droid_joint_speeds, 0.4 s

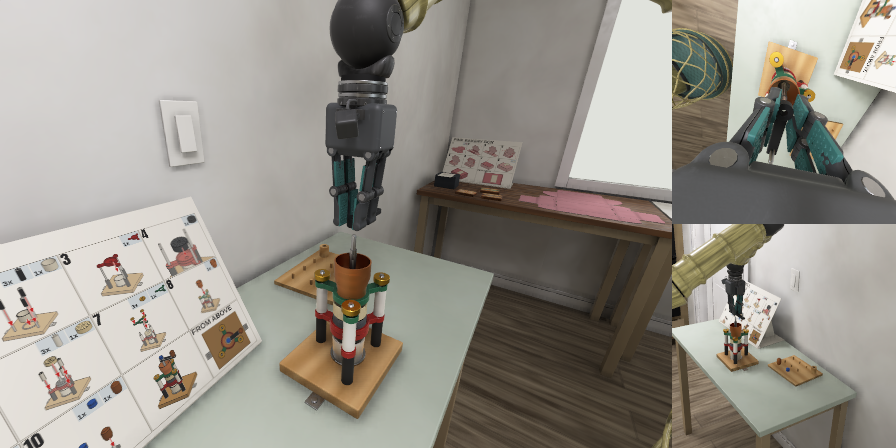R joints 127 31 37 104 -62 -55 -7, 741 -181 283, 0 0 -100, 84 -55 0, 19. Torso joints 752. Base. Camera 769 244 423, 0 -94 -35, -100 -1 3

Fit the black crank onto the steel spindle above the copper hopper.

[-0.02, -0.02, 0.00, -0.02, 0.02, -0.02, -0.01, 0.90, 0.000, 0.000, 0.000, 0.000]
